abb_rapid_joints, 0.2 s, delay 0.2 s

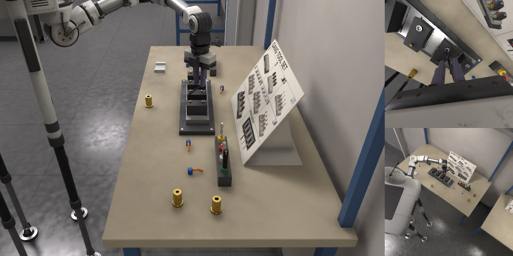R joints -7 109 98 95 71 81 -111, 651 -343 1001, 0 0 -100, 44 -90 0, 19. Torso joints 676. Base. Camera 122 -1378 1610, 35 74 -57, 90 -44 0
MoveAbsJ [-7.4,108.9,97.8,94.5,71.4,81.3,-110.5], vmax, fine, tool0;
g_MoveTo 18.8;
Set_torso [676.3];
Set_base [0.0,0.0,0.0];

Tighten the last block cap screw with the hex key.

MoveAbsJ [-7.3,108.2,98.6,94.9,72.2,80.4,-110.8], vmax, fine, tool0;
Set_base [0.0,-0.2,0.0];
